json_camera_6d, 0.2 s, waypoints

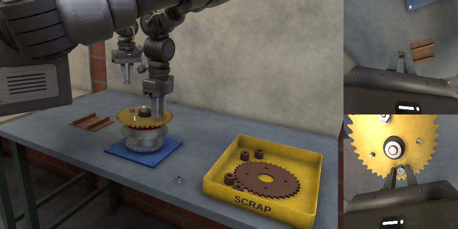R -44 -3 911, -3 93 36, 52 -29 80, 26. L -181 -140 1137, -3 93 36, -86 16 -49, 16. Base. Camera 471, 3 -93 -36
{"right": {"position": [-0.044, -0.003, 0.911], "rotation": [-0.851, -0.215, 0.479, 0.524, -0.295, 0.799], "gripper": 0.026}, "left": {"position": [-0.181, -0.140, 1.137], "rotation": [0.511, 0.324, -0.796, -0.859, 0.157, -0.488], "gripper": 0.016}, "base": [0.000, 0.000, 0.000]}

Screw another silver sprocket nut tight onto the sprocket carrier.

{"right": {"position": [-0.043, -0.003, 0.911], "rotation": [-0.999, -0.039, 0.015, 0.028, -0.362, 0.932], "gripper": 0.026}, "left": {"position": [-0.181, -0.140, 1.137], "rotation": [0.511, 0.324, -0.796, -0.859, 0.157, -0.488], "gripper": 0.000}, "base": [0.000, 0.000, 0.000]}
